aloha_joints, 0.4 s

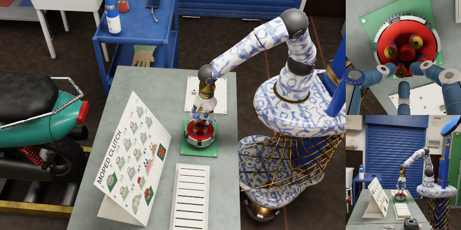R joints -41 30 -35 109 22 48 61, 482 101 124, 0 0 -100, 41 -91 0, 24, tips 0 -20 146, 18 9 146, -17 11 146. Torso joints 508. Base. Camera 735 972 1212, -9 -64 -76, -99 15 -1
[-0.717, 0.516, -0.605, 1.901, 0.383, 0.843, 1.065, 0.17, 0.000, -0.020, 0.146, 0.018, 0.009, 0.146, -0.017, 0.011, 0.146, 0.508, 0.000, 0.000, 0.000]

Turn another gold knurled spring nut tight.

[-0.546, 0.478, -0.388, 1.947, 0.250, 0.769, 0.328, 0.18, 0.000, -0.021, 0.146, 0.018, 0.010, 0.146, -0.018, 0.011, 0.147, 0.507, 0.000, 0.000, 0.000]
